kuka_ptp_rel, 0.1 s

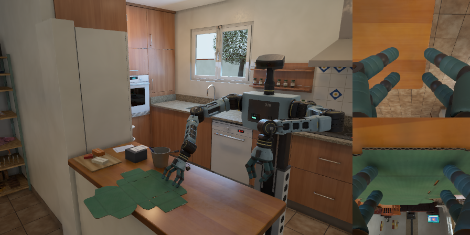R joints 73 36 -102 70 43 -42 -21, 669 -245 968, 63 -7 -78, 10 100 0, 79, tips 18 -48 131, 19 47 132, -19 48 131, -19 -48 131. L joints 95 44 -96 85 85 -78 -47, 583 227 1136, 21 0 -98, -1 100 0, 30, tips 19 23 131, 19 -23 131, -19 -23 131, -19 23 131. Torso joints 862. Base. Camera 1491 662 1627, -67 -70 -23, -72 69 -1

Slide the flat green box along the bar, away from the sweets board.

R: PTP_REL {A1 0.03, A2 -0.22, A3 -0.02, A4 0.53, A5 -0.28, A6 -0.61, A7 0.35}
R: GRIP(81.9)
R: SET_thumb({thumb_x 0.7, thumb_y 1.0, thumb_z 0.7})
L: GRIP(29.9)
